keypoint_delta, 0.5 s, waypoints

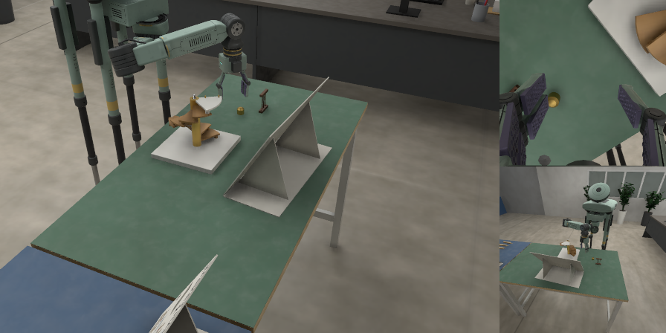R -51 807 1571, 0 100 0, -92 0 -39, 80. Base. Camera 947, 1 58 81, 100 -1 0

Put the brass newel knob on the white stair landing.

R527580601446498523554500479 B500500500
